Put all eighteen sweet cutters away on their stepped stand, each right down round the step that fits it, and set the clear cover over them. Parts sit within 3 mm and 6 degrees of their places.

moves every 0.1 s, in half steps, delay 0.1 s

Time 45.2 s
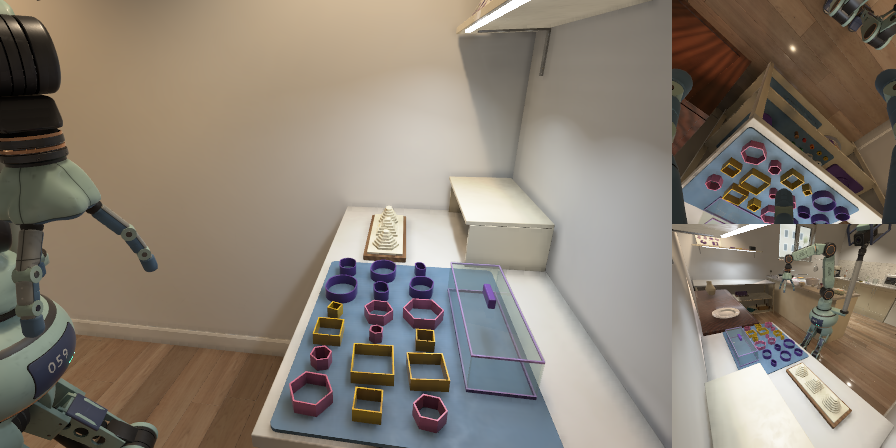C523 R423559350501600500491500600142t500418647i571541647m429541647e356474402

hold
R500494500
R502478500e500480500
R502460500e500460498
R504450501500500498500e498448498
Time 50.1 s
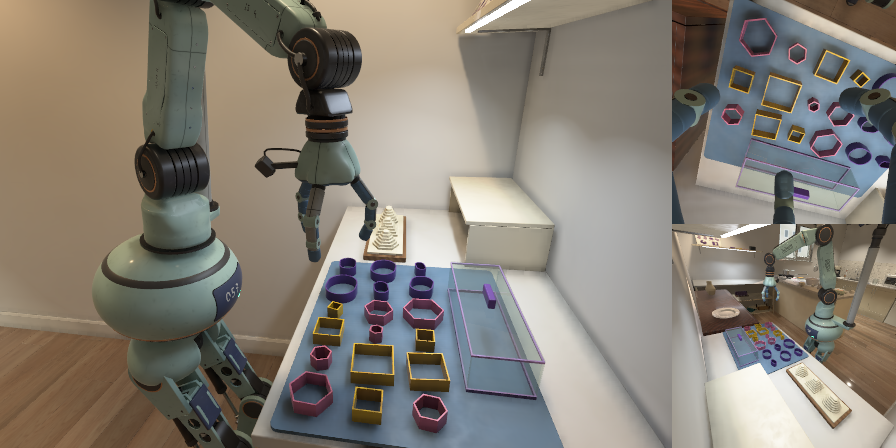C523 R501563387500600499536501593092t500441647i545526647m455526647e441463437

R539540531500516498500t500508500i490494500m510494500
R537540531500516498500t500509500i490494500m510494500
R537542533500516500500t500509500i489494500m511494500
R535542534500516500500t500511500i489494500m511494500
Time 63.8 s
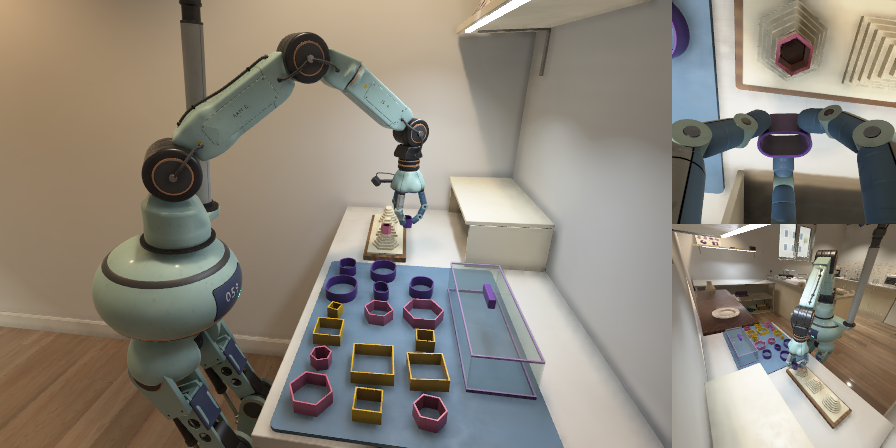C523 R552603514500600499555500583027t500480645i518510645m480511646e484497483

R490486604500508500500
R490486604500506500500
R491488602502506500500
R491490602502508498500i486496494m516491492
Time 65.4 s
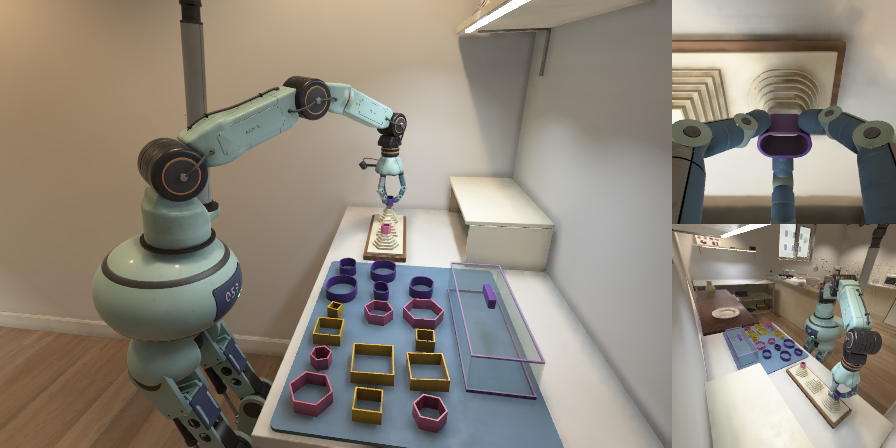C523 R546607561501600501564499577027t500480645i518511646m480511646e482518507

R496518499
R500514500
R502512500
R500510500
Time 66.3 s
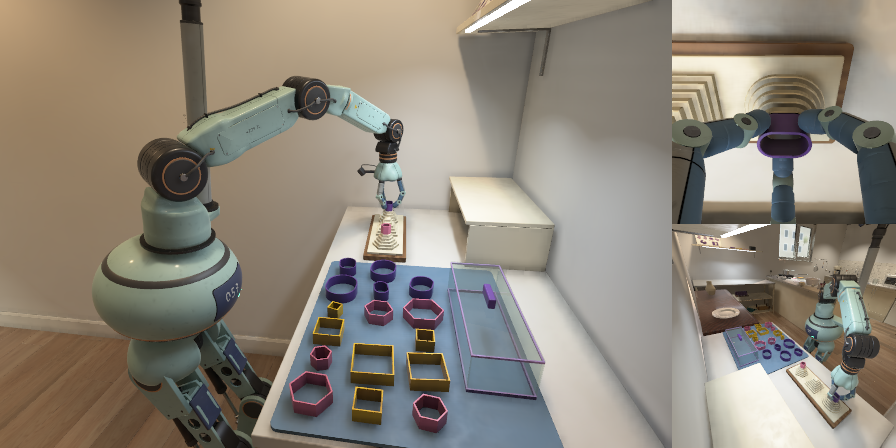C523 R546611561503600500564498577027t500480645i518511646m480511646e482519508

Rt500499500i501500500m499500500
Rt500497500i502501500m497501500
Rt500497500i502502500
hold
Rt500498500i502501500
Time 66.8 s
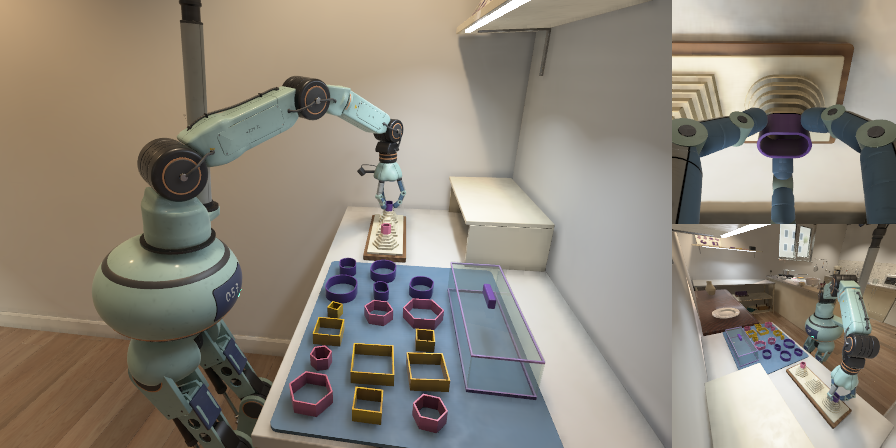C523 R546611561503600500564498577035t500475645i521513646m477512646e482519508

Rt500498500i502501500m499501500
R500496500t500498501i502501501
R500480498t500498501i502500501
R498462489m500501500
R487458459500504500500i501500500
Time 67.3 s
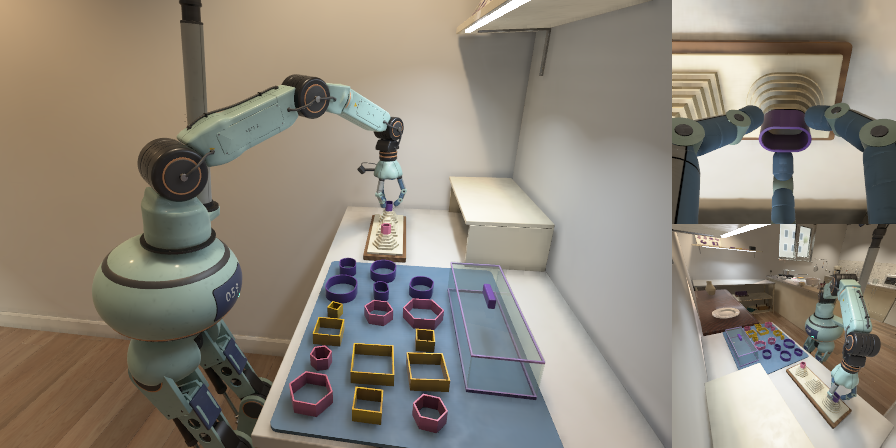C523 R546607560503600500564498577039t500473646i523514647m476513646e482516507

R474466429500510500500t500499500
R465480407500516500500
R461494398500522500500
R461504398500526502500
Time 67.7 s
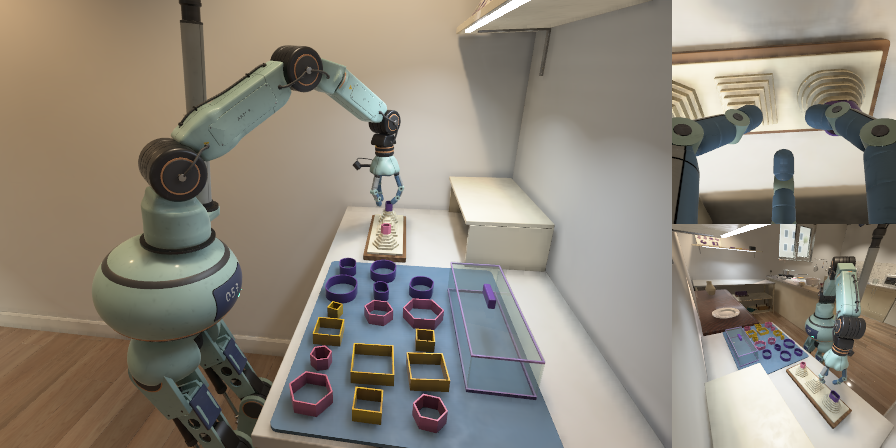C523 R539602542504600500572497569039t500472646i524514647m476514646e477497495

R463506396500530502500
R463506396500532502500
R463504398500532502500
R463504398500534502500
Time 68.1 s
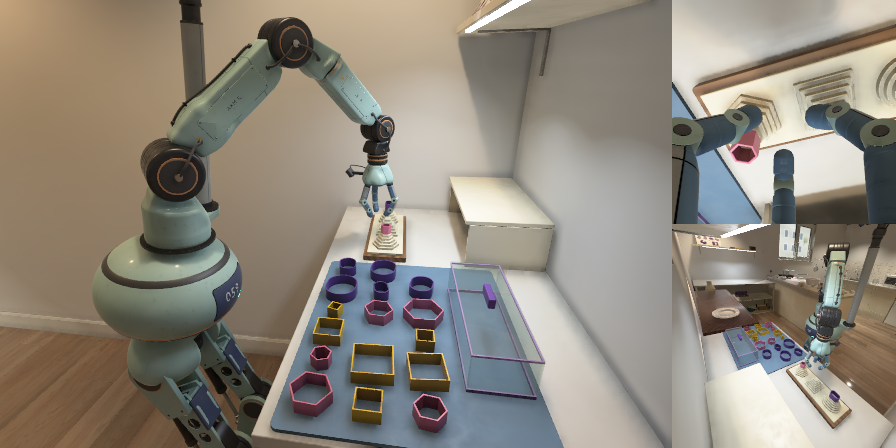C523 R532604519503600500586497551039t500472646i524514647m476514646e473485483

R461504396500536502500
R461506396500538502500
R463506398498538502500
R463506398498538502500
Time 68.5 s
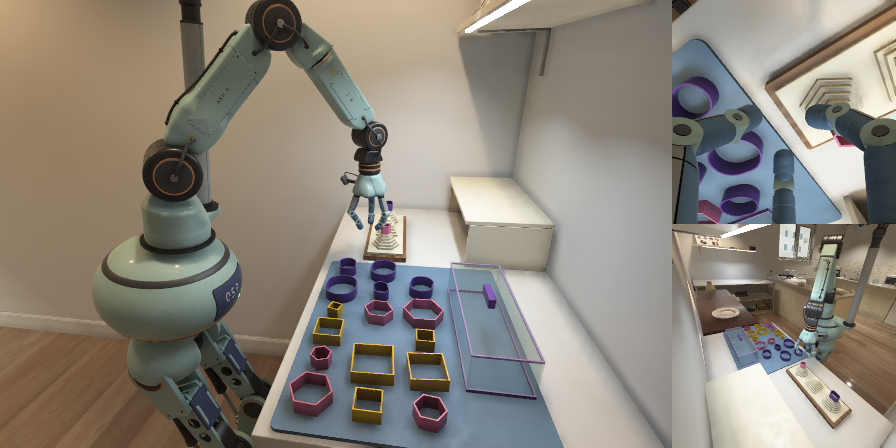C523 R524605496502600500597498525039t500472646i524514647m476514646e469478472

R463504398500538502500
R463504398500536502500
R463506396500536502500
R463506396500536502500
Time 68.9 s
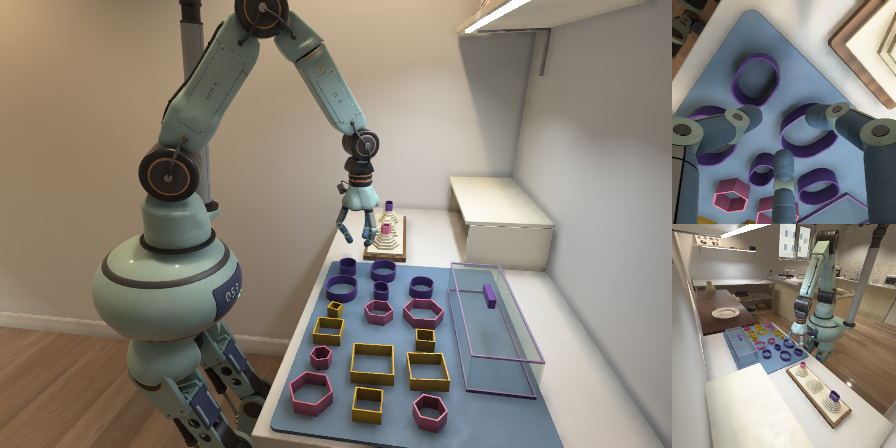C523 R516606474501600500600499497039t500472646i524514647m476514646e465473461

R463506398498536502500
R461506398498534502500
R463504398498532502500
R463506398500530502500
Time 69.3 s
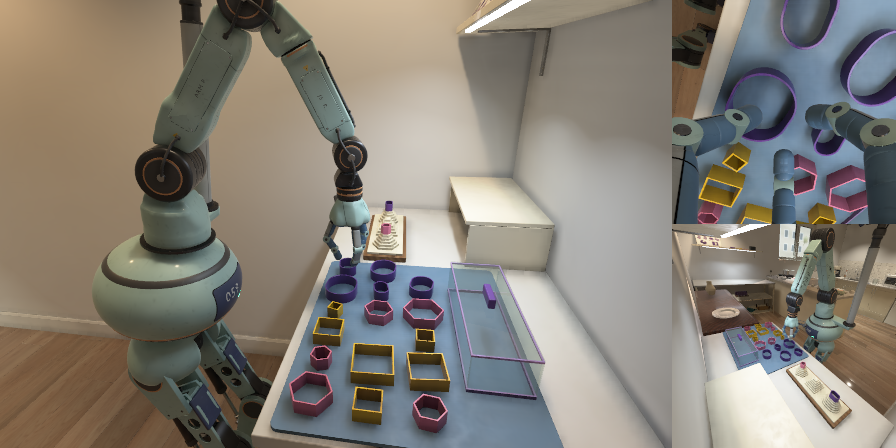C523 R509607454501600500597500474039t500472646i524514647m476514646e462471454

R464510401500528500500
R468516411498522500500
R474522427498516502500
R482528452498510502500
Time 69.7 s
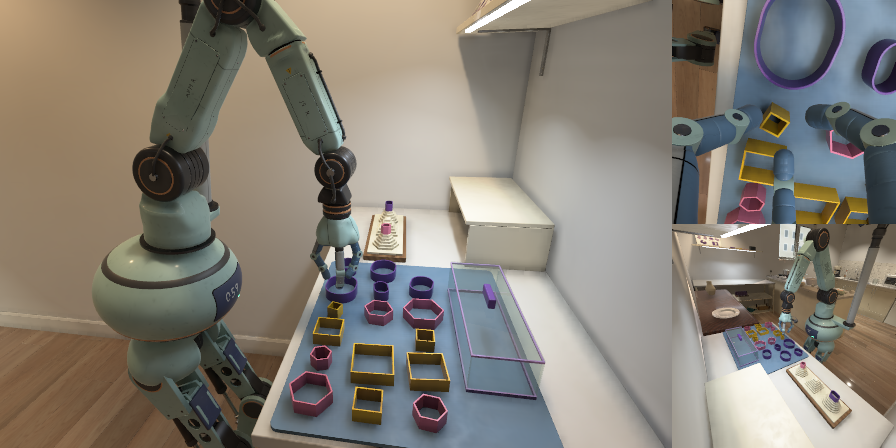C523 R501611432500600501590500455040t500472646i524514647m476514646e461471442

R492528476498506500500
R497516491
hold
hold
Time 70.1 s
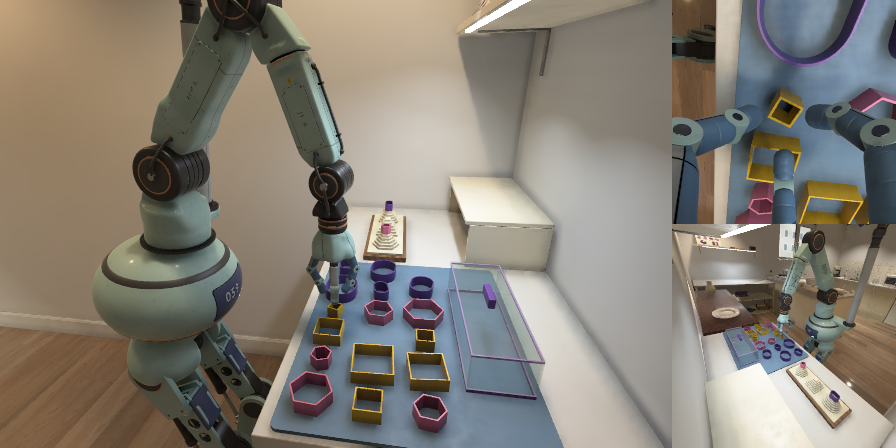C523 R500614429500600500588500453040t500472646i524514647m476514646e464473440

R500514500
R500528500
R502538502
R502540502
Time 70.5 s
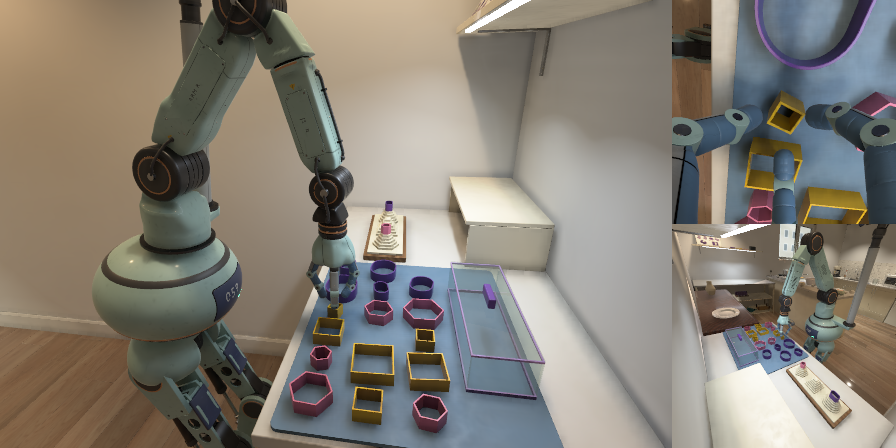C523 R500618429500600500588500453040t500472646i524514647m476514646e466475439

R500532502
R500522500500498500500
hold
R500502500500500500500
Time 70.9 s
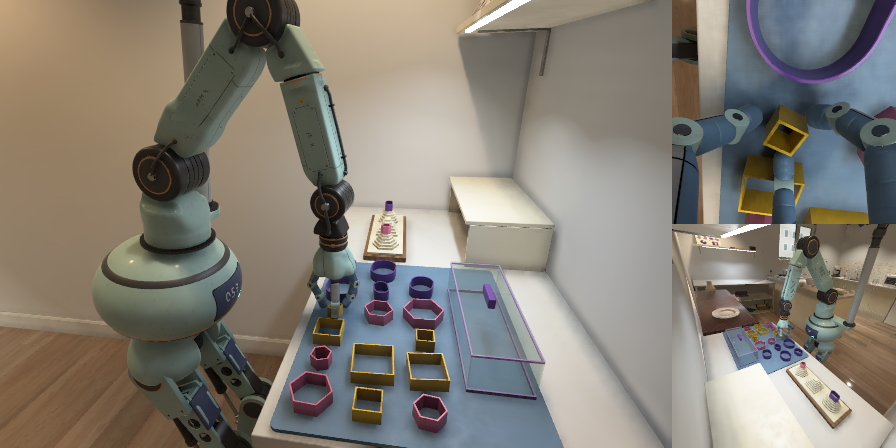C523 R500625429500600500589500454039t500472646i524514647m476514646e472480438

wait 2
Rt500505500i495497500m505497500
Rt500502500i498499500m501499500
Rt500504499i494497498m506497498
Rt500504500i496497500m504498500
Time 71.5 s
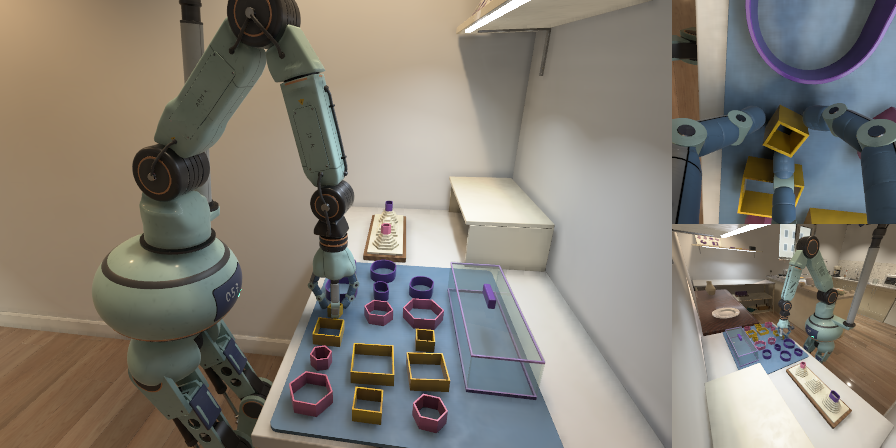C523 R500625429500600500589500454034t500475646i521512647m478512646e472480438

hold
Rt500503501i502501501m498501501
Rt500504500
Rt500501499i495498498m504498498
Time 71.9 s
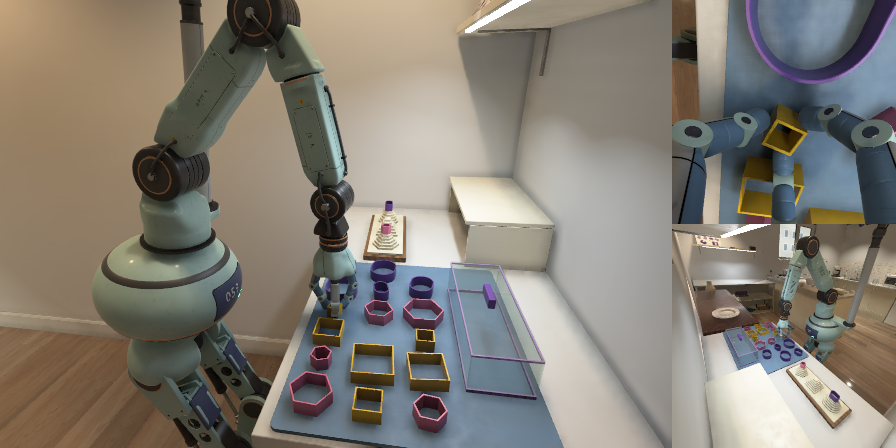C523 R500624429500600500589500454029t500479647i521511647m479511647e472480438

Rt500504498i490495497m509495497
Rt500506497i487493495m513493495
R500498500
R500482500
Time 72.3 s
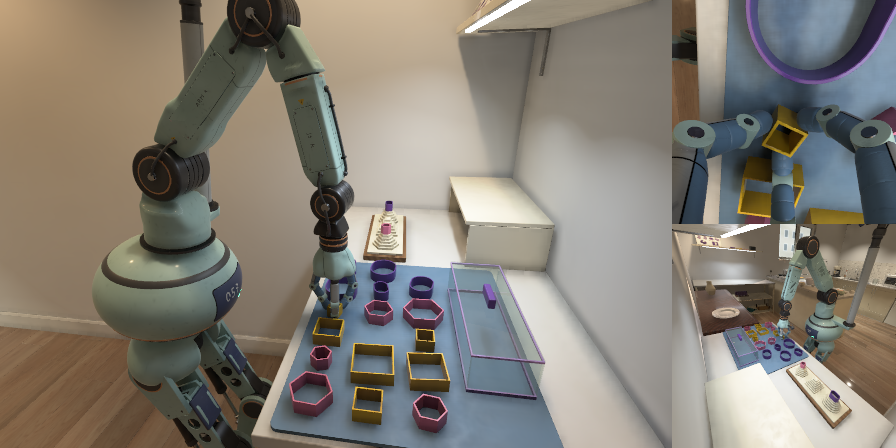C523 R500625429500600500589500454024t500482646i518509646m481509646e472480438

R501460504m511496496
R507438519500498500500
R516428539
R526442563500496500500
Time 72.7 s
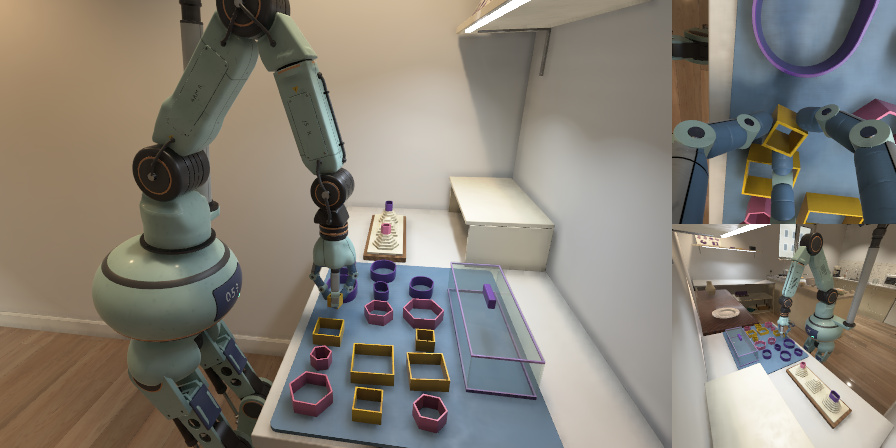C523 R501614432500600500589500454024t500482645i518509646m481509646e463472443

R535464581500494500500
R541478592500492502500
R543486595502492500500
R542488598502492500500
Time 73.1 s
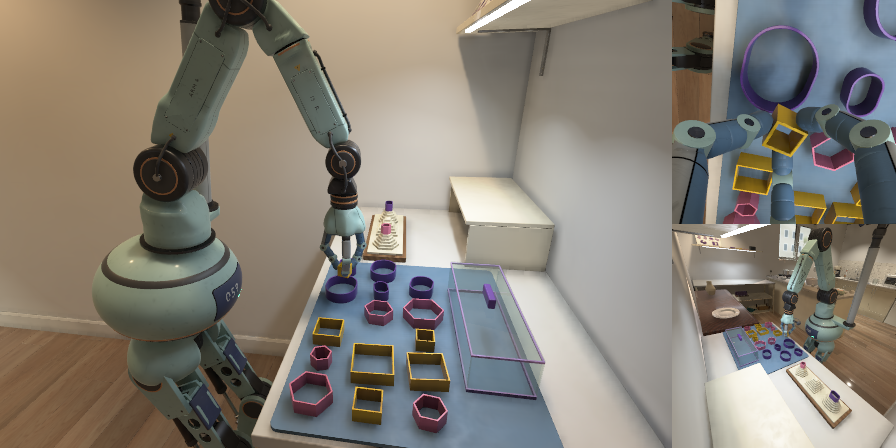C523 R508607450500600499591500459024t500482645i518509646m481509646e462471452

R540490596502492500500
R540490596502492500500
R540490596502490498500
R540490596502490498500
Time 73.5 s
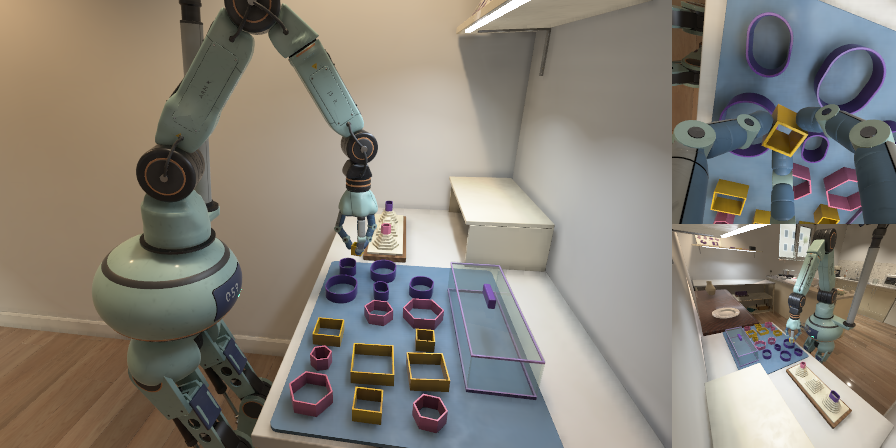C523 R517604471500600499593500464024t500482645i518509646m481509646e465473461

R540488596502490500500
R542488596502490500500
R542490596502490498500i488496495
R540490596500492498500
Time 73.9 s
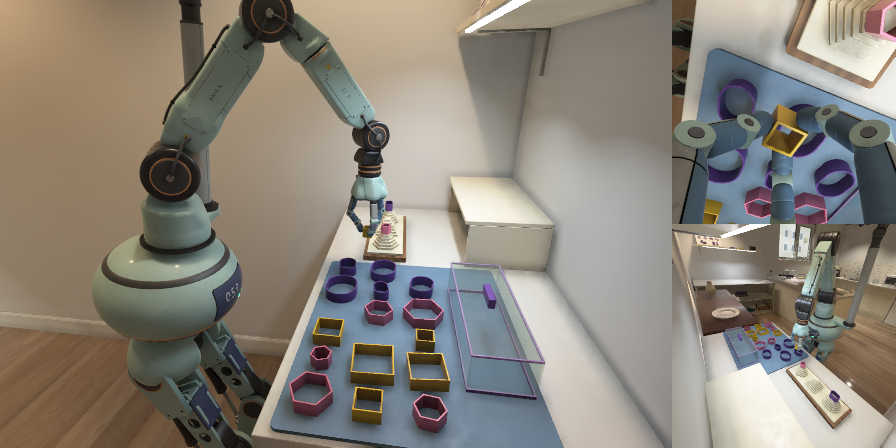C523 R526602493500600500596500471024t500482645i518509646m481509646e469478471

R540490596500492500500
R540490598502492500500
R540490596502492500500
R540492596502492498500
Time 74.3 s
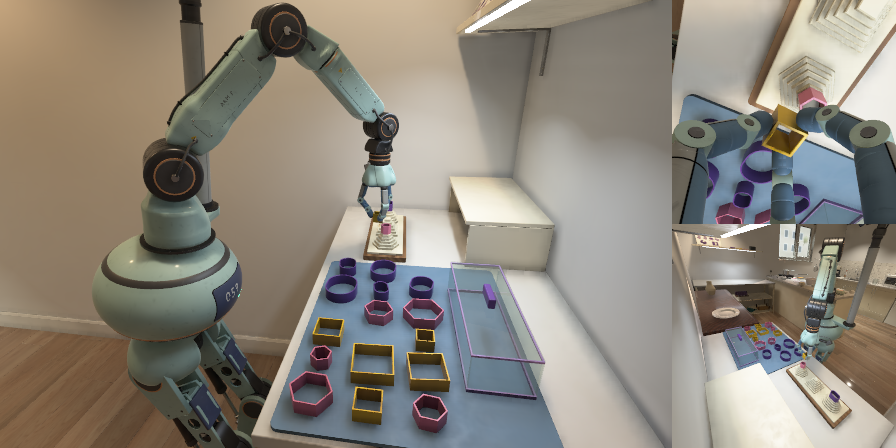C523 R534599514500600500597500477024t500482645i518509646m481509646e474486481

R539498592502492498500
R533514579
R526530561500496500500
R515536533
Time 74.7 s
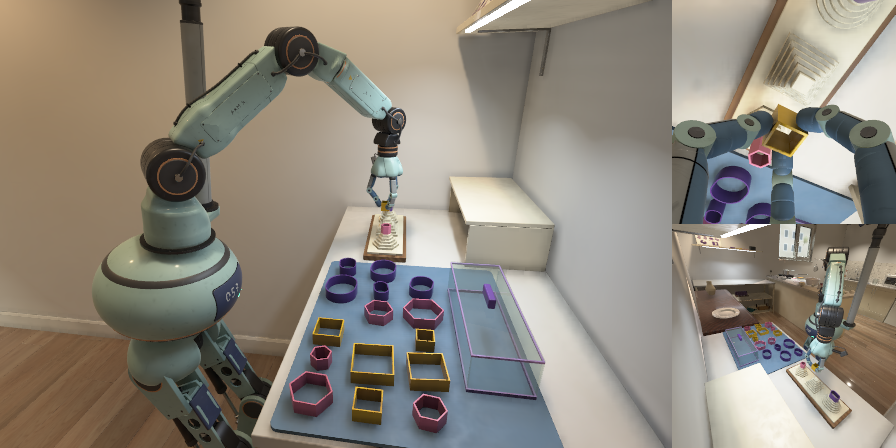C523 R541600533499600500598501482024t500482645i518509646m481509646e479497491

R504532511
R500518500t500505498m512496495
hold
hold
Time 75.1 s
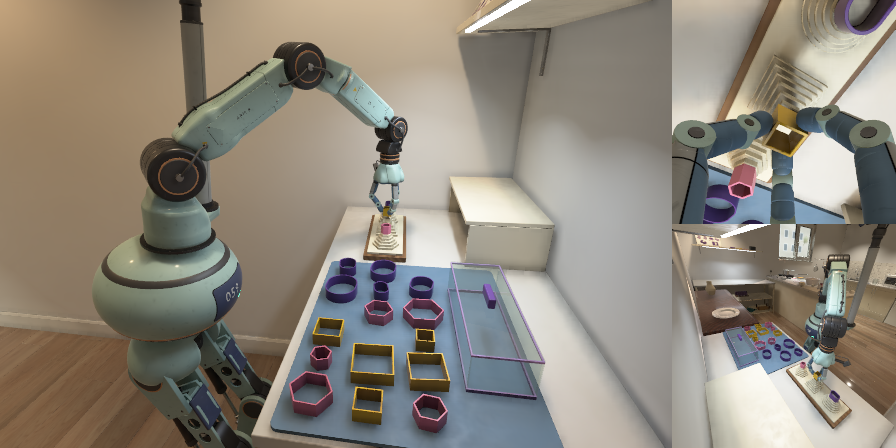C523 R542606535500600500598500483024t500482645i518509646m481509646e481500493

hold
R500508500501500496500
R500514500501502494500
R500516500
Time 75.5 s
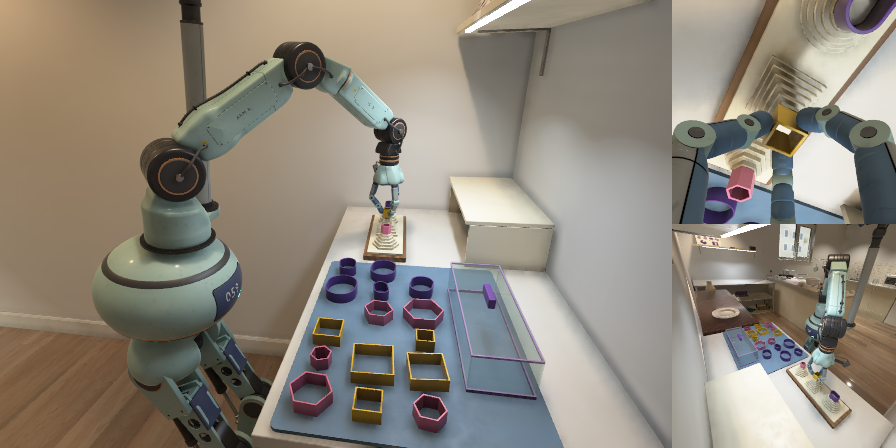C523 R542607535502600500598498482024t500482645i518509646m481509646e481499493

R500516500
R502514500
R500510500
hold
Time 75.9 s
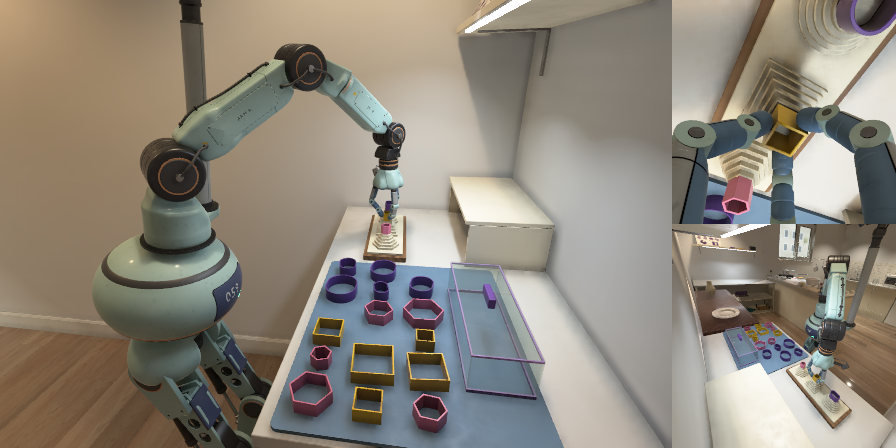C523 R543610536502600501598498482024t500482645i518509646m481509646e481501493

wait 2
Rt500502499i494498498m506498498
Rt500501500i499500500m501500500
Rt500498500i502501500m498501500
Rt500496500i503502500m497502500
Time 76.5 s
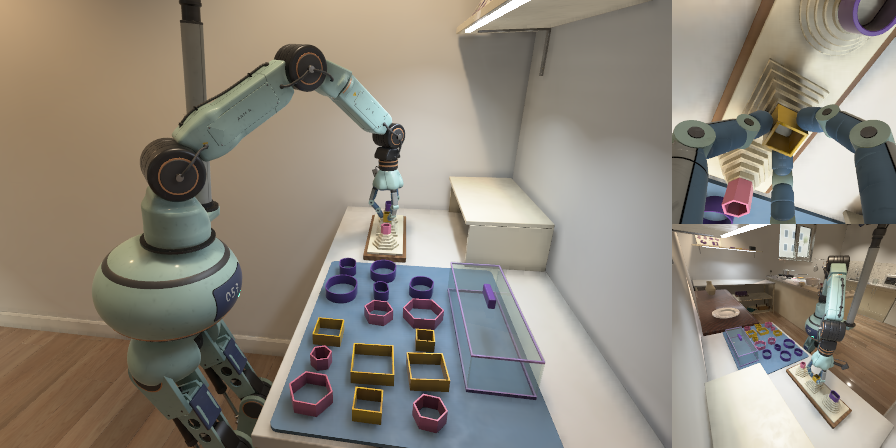C523 R543610535502600501598498482026t500481646i519510647m480510647e481501493

Rt500490500i507505499m493505499
Rt500491501i507505500m493505500
Rt500493501i505504500m496503500
Ri502502500
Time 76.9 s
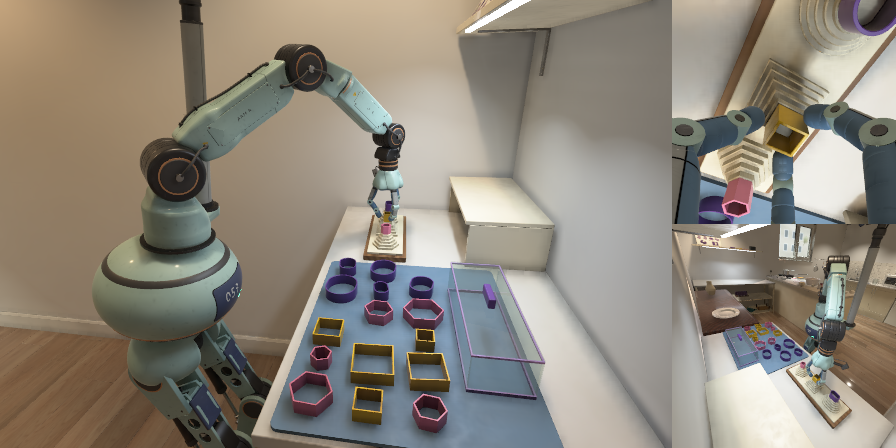C523 R543610535502600501598498482042t500472646i526514646m474514646e481501493

R500490498m500501500
R501470496
R492458476
R479462442
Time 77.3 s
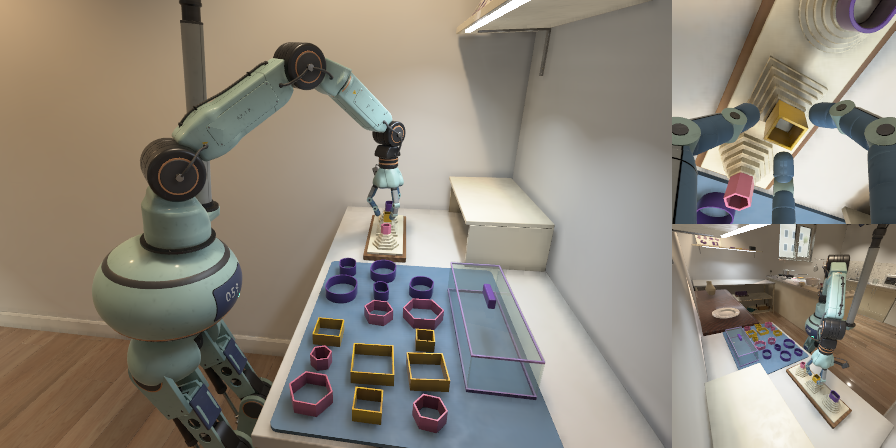C523 R542606535502600501598498482045t500470647i527515646m474515646e479497491

R470474414500502500500
R464490403
R463502398498502502500
R463506396498504502500
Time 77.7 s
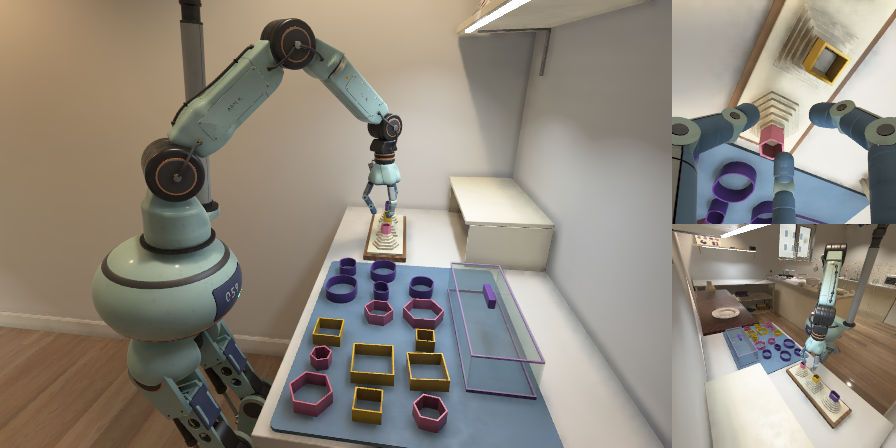C523 R536602516503600501598497481045t500470647i527515646m474515646e474485480

R463504396
R463504396500504502500
R463504396500504502500
R463506396500504502500
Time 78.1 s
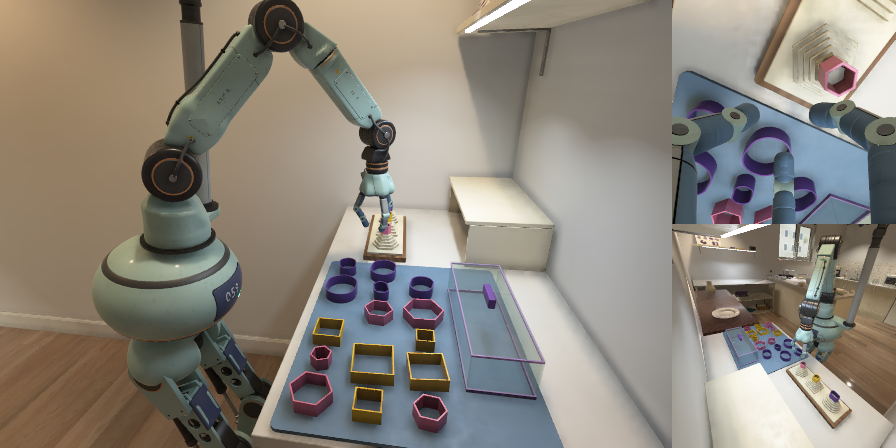C523 R528603493502600501598498478045t500470647i527515646m474515646e470478468

R465506399498504502500
R463504396498504502500
R463504396500504502500
R465504399500504500500
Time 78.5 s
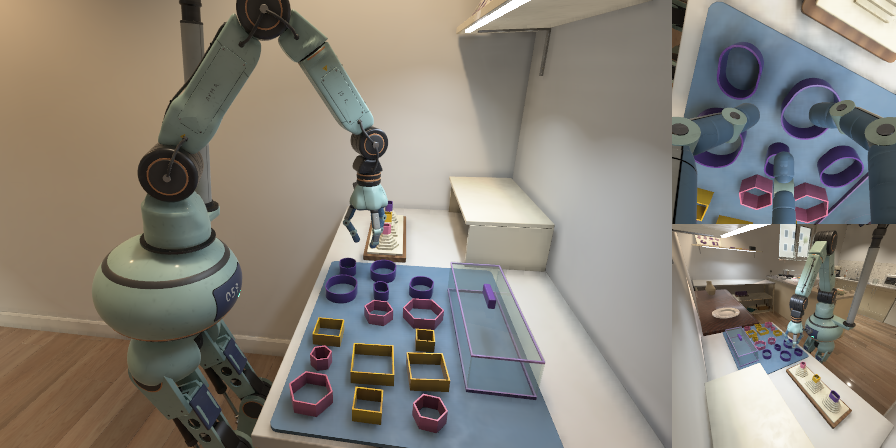C523 R521604470501600501597499475045t500470647i527515646m474515646e466474458

R465506399498504500500
R463506398498506502500
R463506396
R463504396498504502500
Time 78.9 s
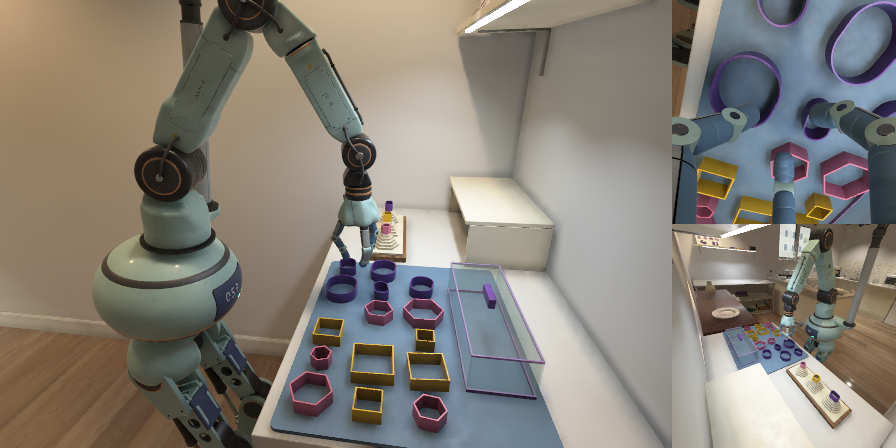C523 R513606448501600501596499472045t500470647i527515646m474515646e462471448

R463504398498504502500
R463506396500504502500
R465506399500504502500
R465506397498504502500
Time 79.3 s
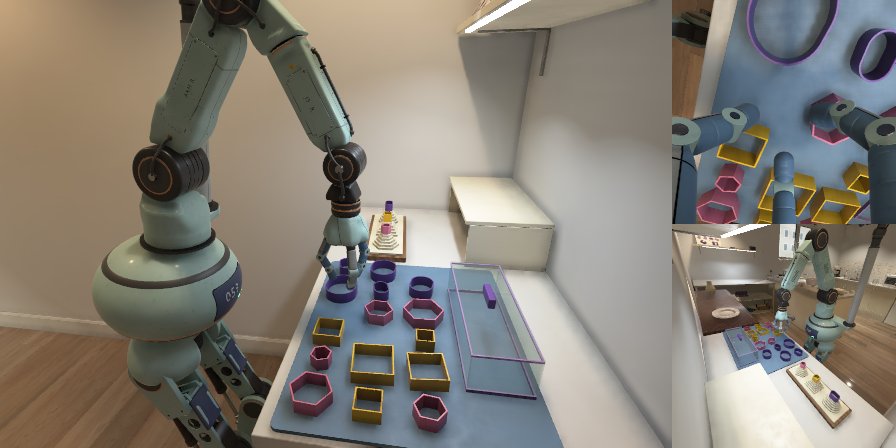C523 R505607425501600501595500469045t500470647i527515646m474515646e460471438

R465506397498504500500
R465508399498504500500
R467512405
R472520416498502502500
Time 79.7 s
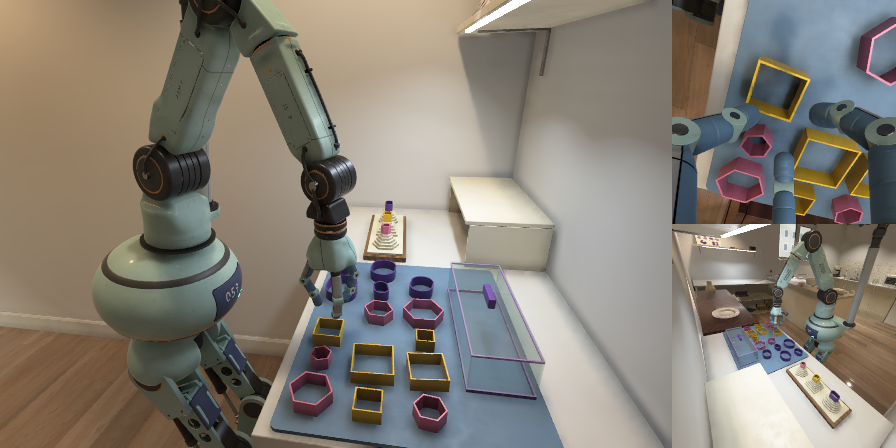C523 R498608402501600501594499467045t500470647i527515646m473515646e458473428

R480526440
R488528465
R497522483
hold
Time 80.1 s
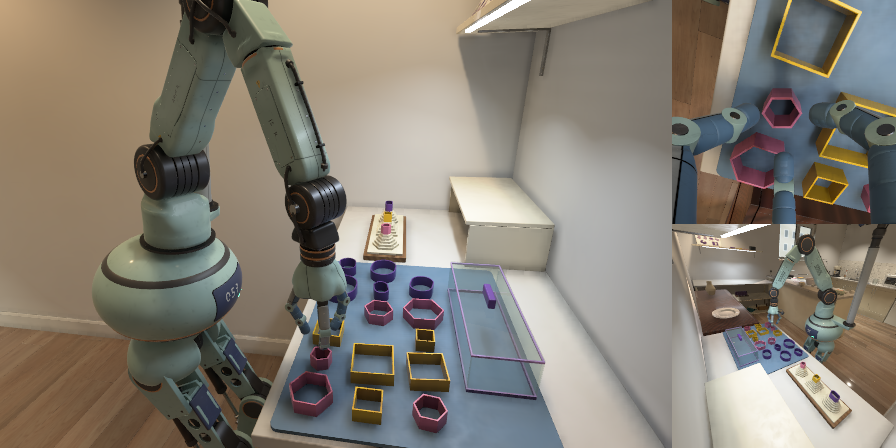C523 R494613391500600500594500466045t500470647i527515646m473515646e460476422

R500502500
hold
hold
R500514500
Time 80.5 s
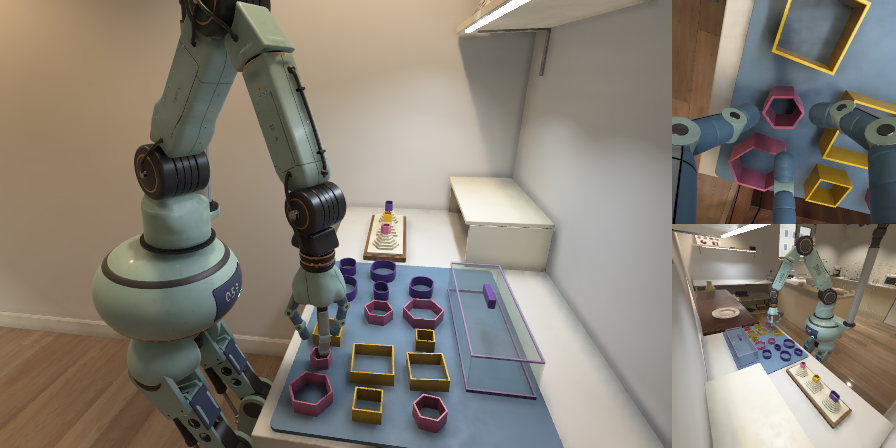C523 R494614391500600500594500466045t500470647i527515646m473515646e461477421

R500528500
R500536500
R498538500
R498532500
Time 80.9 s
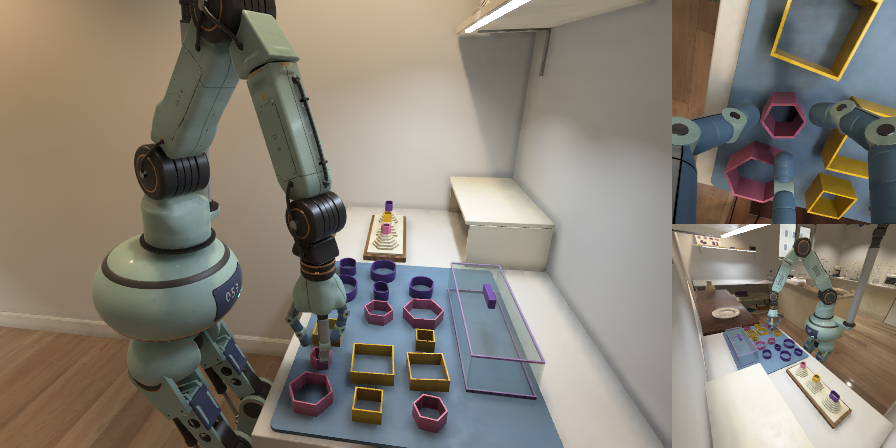C523 R494621391500600500594500466045t500470647i527515646m473515646e465481418

R498522500
R500510500
hold
hold
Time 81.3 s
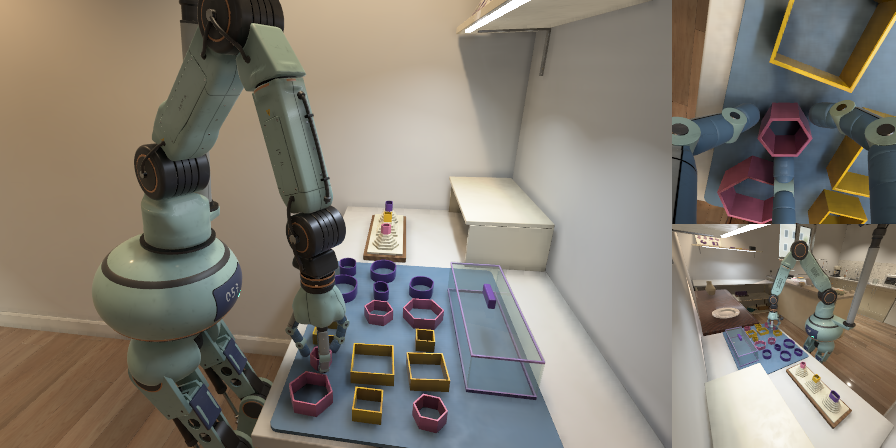C523 R494624391500600500594500466045t500470647i527515646m473515646e466483417

Rt500505500i496498500m504498500
hold
Rt500505500i496498500m504498500
Rt500503500i496498500m504498500
Rt500507498i491495497m509495497
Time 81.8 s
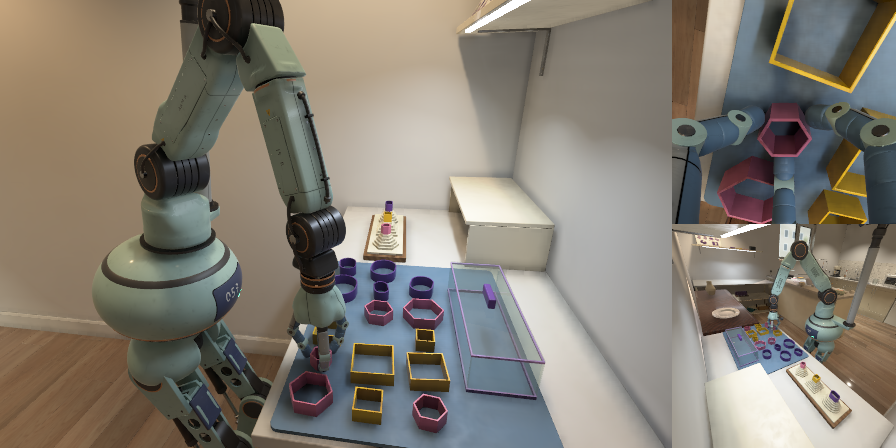C523 R493624391500600500594500466036t500475647i523513646m477513646e466483417

Rt500516493i481489490m519489490
R500498500t500520490i477486486m523486486
R500482500t500516493i481489490m519489490
R502460502t500514494i483490492m517490492
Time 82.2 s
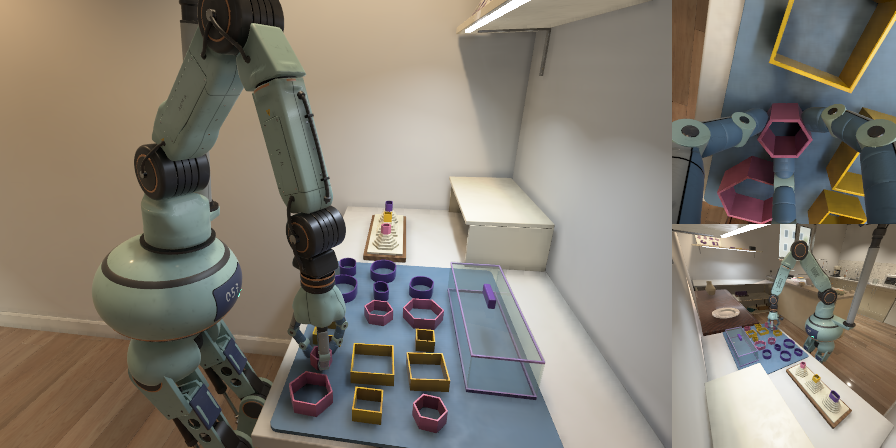C523 R493624391500600500594500466030t500478646i520512645m480512645e465482417

R507438517500498500500
R516428539500494500500t500513494i484490492
R525440565500490500500i484491492m516490492
R532462585502488502500m516491492
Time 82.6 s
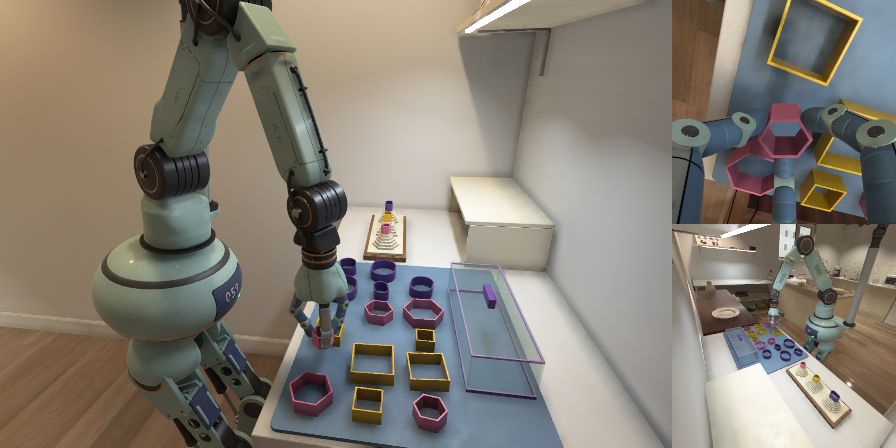C523 R495612395500600499595499468031t500478646i520512646m480512646e460476424

R537478594502486502500t500512495
R540486596502486500500i485491493
R540488598500484498500
R538490598500482498500
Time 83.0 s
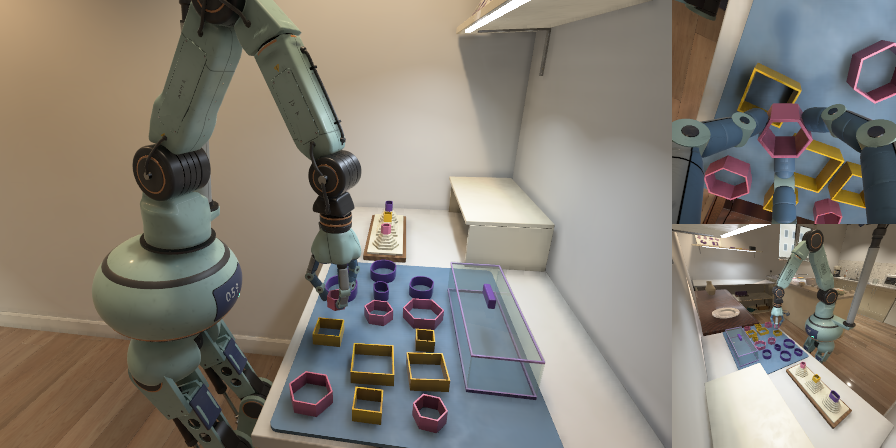C523 R504606417500600499598500479031t500478646i520512646m480512646e459471438

R538490598502482500500
R540490596502482500500
R540490598502480500500
R540490598502480498500
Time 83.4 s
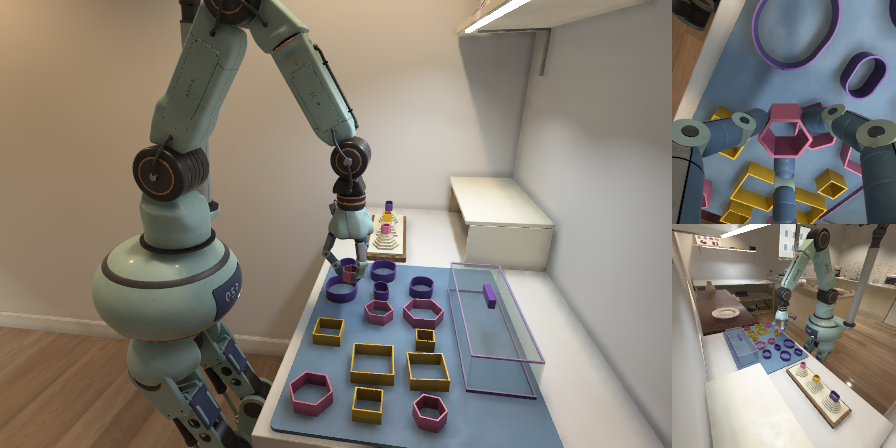C523 R512604439500600499600500493031t500478646i521512646m480512646e461471448

R538490596502482498500
R538488596502482500500
R538490596502480500500
R540490598502480500500
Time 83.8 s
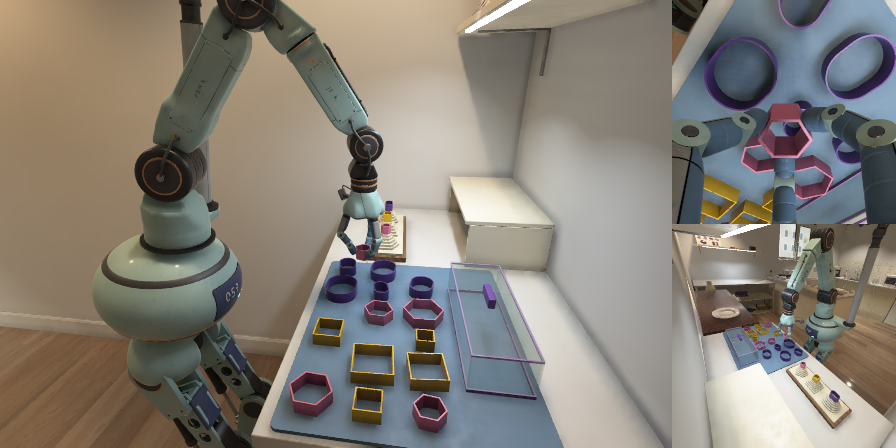C523 R520601460500600499600500507031t500478646i521512646m480512646e464472456

R540490600502482498500
R538490598502482498500m515491493
R540488598502482500500
R540490596502484500500
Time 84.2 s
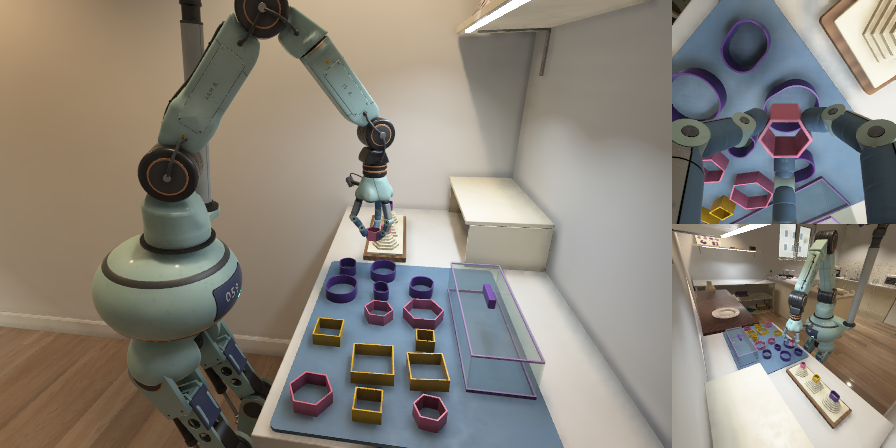C523 R528599482500600499598500521031t500478646i521512646m480512646e468476466

R538492596502486498500
R537496594502486498500
R534508585502488500500
R527520566500492500500
